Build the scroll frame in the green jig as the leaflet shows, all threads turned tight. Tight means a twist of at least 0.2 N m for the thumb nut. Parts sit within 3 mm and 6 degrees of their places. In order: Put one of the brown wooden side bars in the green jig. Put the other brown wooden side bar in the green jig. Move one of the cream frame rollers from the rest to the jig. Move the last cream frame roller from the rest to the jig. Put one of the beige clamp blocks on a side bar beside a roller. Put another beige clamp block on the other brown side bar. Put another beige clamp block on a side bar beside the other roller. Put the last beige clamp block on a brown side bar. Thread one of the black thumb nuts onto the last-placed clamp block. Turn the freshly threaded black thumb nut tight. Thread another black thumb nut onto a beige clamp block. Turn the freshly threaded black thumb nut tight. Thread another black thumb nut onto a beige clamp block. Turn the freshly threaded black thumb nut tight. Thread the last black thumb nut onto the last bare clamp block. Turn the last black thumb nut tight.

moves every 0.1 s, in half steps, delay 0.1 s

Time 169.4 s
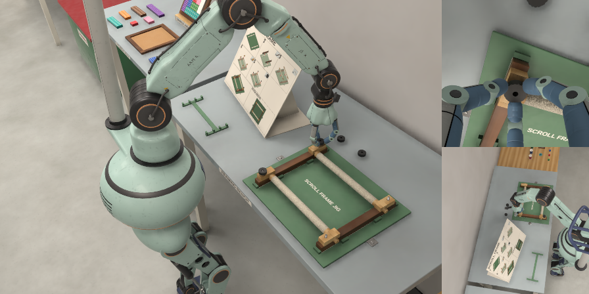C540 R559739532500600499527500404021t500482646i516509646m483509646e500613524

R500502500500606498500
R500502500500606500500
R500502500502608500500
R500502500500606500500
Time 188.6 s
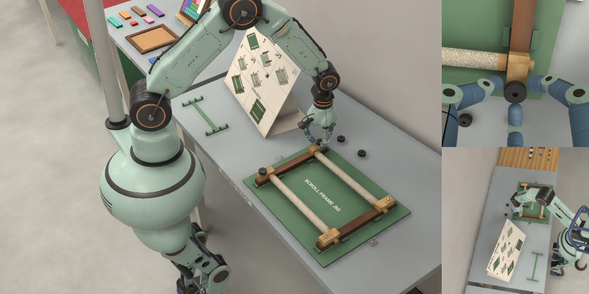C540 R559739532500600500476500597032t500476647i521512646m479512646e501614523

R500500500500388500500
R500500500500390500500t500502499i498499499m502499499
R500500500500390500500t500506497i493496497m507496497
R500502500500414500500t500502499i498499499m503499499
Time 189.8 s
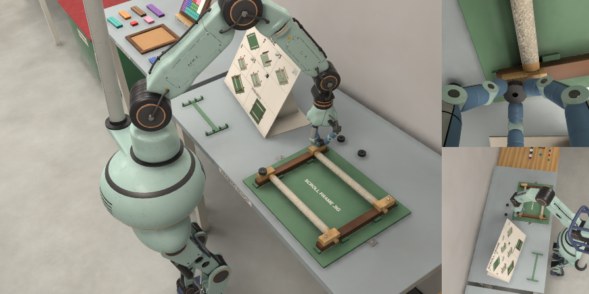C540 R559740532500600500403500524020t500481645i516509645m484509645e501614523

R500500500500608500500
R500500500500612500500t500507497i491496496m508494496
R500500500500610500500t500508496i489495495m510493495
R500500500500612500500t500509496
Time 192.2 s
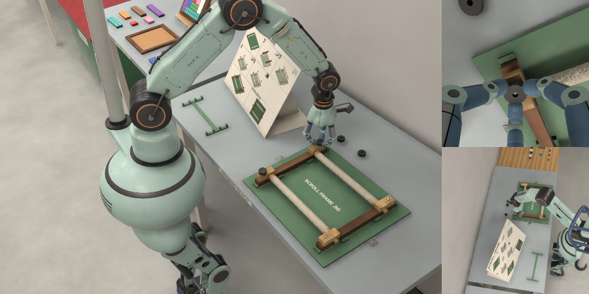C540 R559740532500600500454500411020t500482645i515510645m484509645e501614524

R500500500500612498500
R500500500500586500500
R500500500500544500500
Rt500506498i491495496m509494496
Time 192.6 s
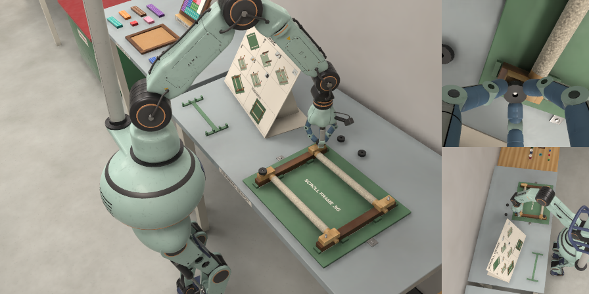C540 R559740532500600500408500461020t500482645i515510645m484509645e501614523

Rt500504498i493497497m507496497
hold
Rt500502499i496498498m504498498
Rt500501500i499500500m501500500
R500500500500476500500t500498500i502501500m498501500
R500500500500432502500
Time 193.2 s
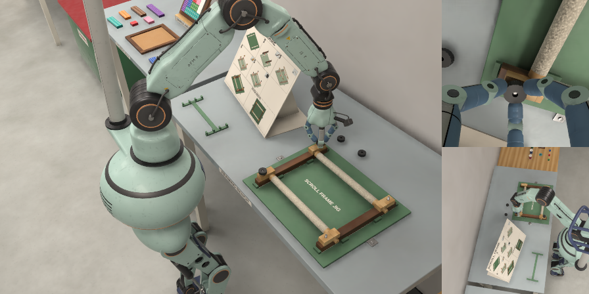C540 R559740532500600500407500463022t500481645i516510645m484510645e501614523

R500500500500400502500
R500498500500392500500
R500498500500390500500
R500500500500388500500t500498501i502501501m498501501
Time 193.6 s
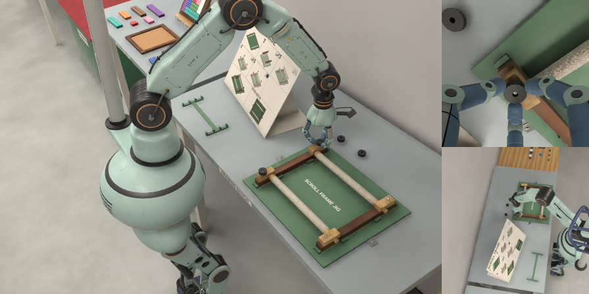C540 R559740532500600500447500415025t500479645i517511645m482510645e501614523

R500500500500388500500
R500500500500390500500i502501501
R500500500500390500500t500498501i502501501m498501501
R500500500500388500500t500498500
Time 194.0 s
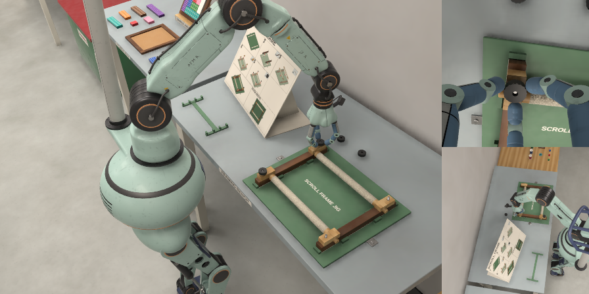C540 R559739532500600500526500403028t500478646i519512646m481511646e501614524

R500500500500388500500i502500500
R500500500500390502500t500499500m499501500
R500500500500390502500i501500500
R500500500500390500500
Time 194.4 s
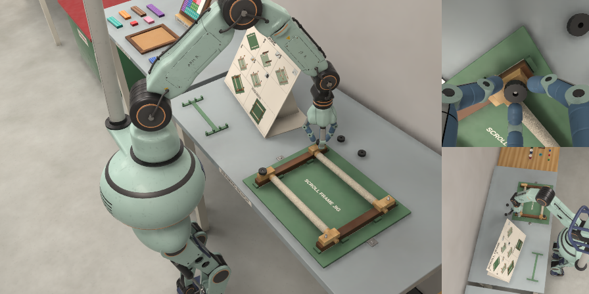C540 R559740532500600500589500454032t500476646i521512646m479512647e501614524

R500500500500390500500
R500500500500388500500
R500500500500388500500
R500500500500390500500
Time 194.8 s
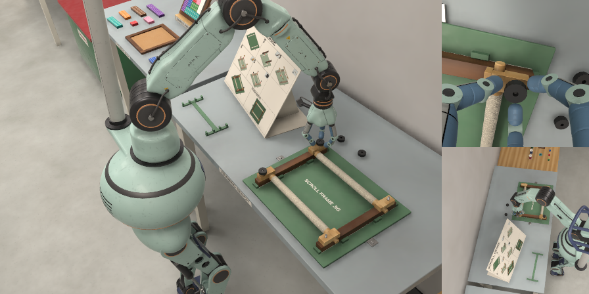C540 R559740532500600500594500534033t500475647i521512646m479512646e501614523

R500500500500388502500
R500500500500388502500
R500500500500388500500
R500500500500390500500
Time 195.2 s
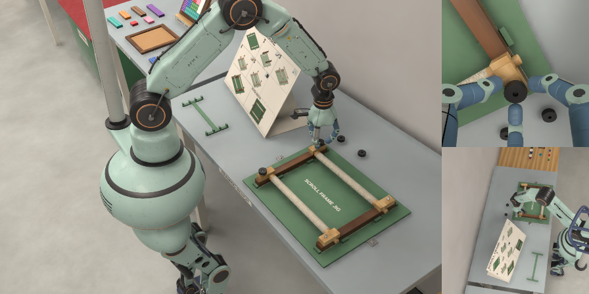C540 R559740532500600500539500592033t500475647i521512646m479512646e501614523

R500500500500392500500
R500502500500390500500
R500502500500390500500t500502499i498499499m503498499
R500502500500390500500t500506498i493496497m508496497
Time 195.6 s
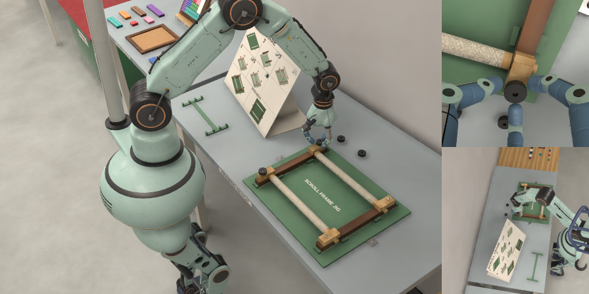C540 R559740532500600500459500591033t500475647i521512646m479512646e501614523

R500502500500416500500t500502499i497499499m503498499
R500502500500456500500t500505498i493496497m507496497
R500500500t500508497i490494496m510494495
hold
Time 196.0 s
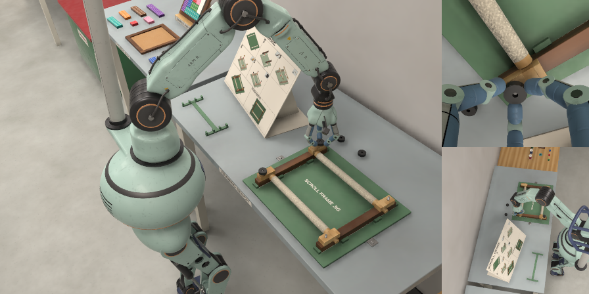C540 R559740532500600500415500552024t500479645i517510645m483509645e501614523

Rt500503499i495497498m506498498
Rt500505498i493495496m509496496
Rt500506498i491494496m510496496
R500500500500522500500t500507497m510495495
R500500500500560500500i491494495
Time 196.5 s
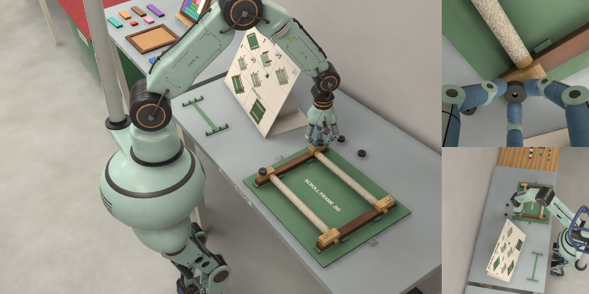C540 R559740532500600500416500554021t500481645i516509644m484508645e501614523

R500500500500586500500
R500500500500594500500t500507497i489495495m510494495
R500500500500596500500t500509496i487494493m512493493
R500500500500596500500t500511495i485493492m514492492
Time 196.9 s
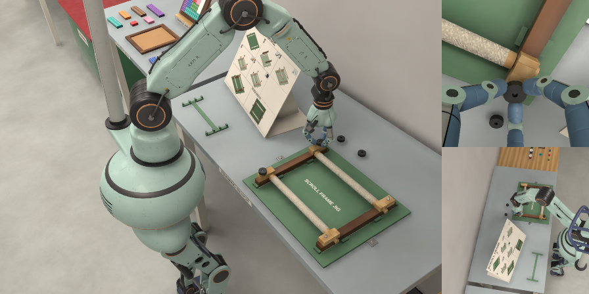C540 R559740532500600500463500593020t500481645i516508644m485509644e501614523

R500500500500598500500i484493492m515491492
R500500500500596500500m514491492
R500500500500596500500
R500500500500596500500
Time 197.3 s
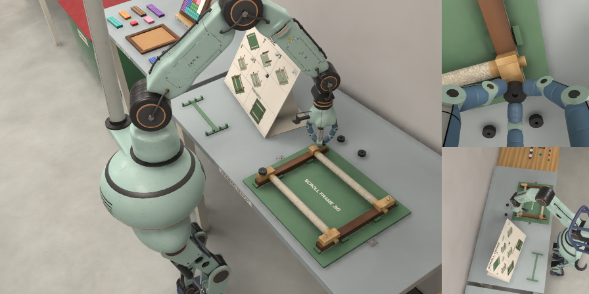C540 R559740532500600500534500594020t500481645i515509644m485508644e501614524

R498500500500596500500
R498500500500596500500
R500500500500586500500
R500500500500568500500
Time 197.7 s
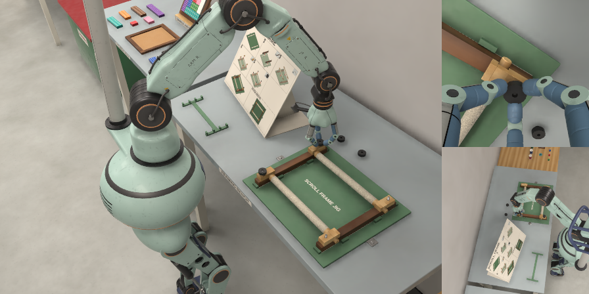C540 R559740532500600500587500550020t500481645i515509644m485508644e501614524

R500498500500556500500t500509496i487495493m511493494
R500498500500552500500t500506497i490497495m509495496
R500500500500552500500
R500500500500550500500
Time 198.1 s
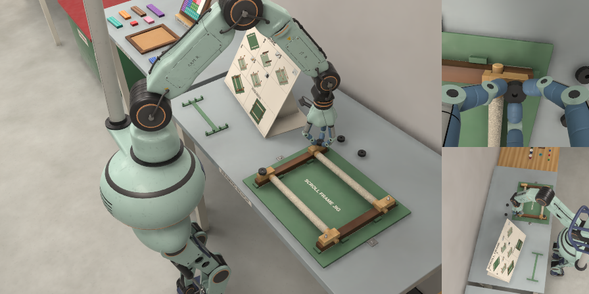C540 R559740532500600500600500509020t500481645i515509644m484509645e501614523

R500500500500550500500
R500500500500552500500
R500500500500552498500
R500500500500552498500
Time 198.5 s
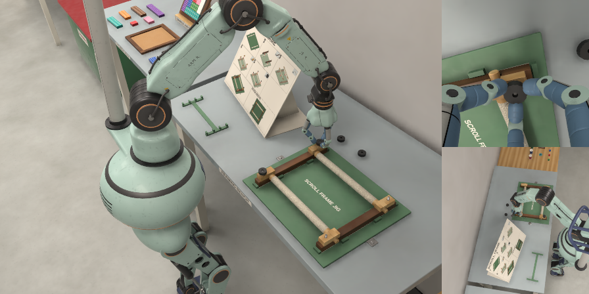C540 R559740532500600500596500471020t500481645i516509644m485509645e501614523

R500498500500552500500t500507497i488497494m509492494
R500500500500552502500t500508496i485496493m510490493
R500500502500552500500t500510496i483495492m512489492
R500500502500552500500t500511495i482495491m512488492
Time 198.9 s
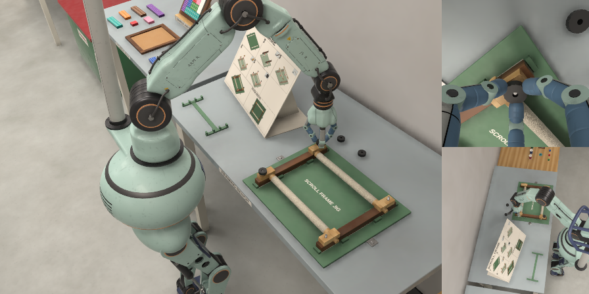C540 R559740532500600500578500437020t500482644i516508644m485510644e501614523

R500498500500544500500
R500500500500530500500i482496491
R500500500500520500500
R500500500500518500500
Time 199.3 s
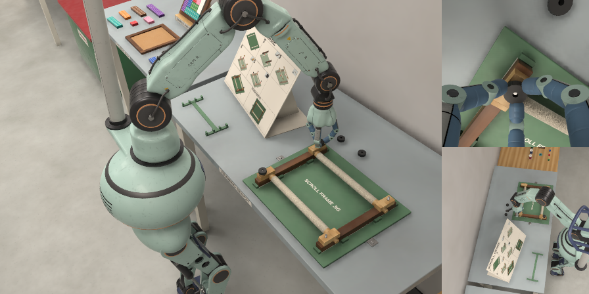C540 R559740532500600500558500418020t500482644i516507644m486510644e501614524

R500500500500500500500
Ri481498491m511486492
hold
hold
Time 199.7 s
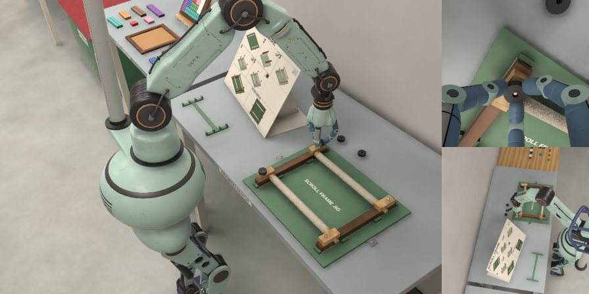C540 R559740532500600500557500418020t500482644i516508644m486510644e501614524

hold
R500500500500504500500
R500500500500514500500i481498491m511486492
R500500500500524500500
R500500500500530500500
R500500500500530500500i480499491m510485492
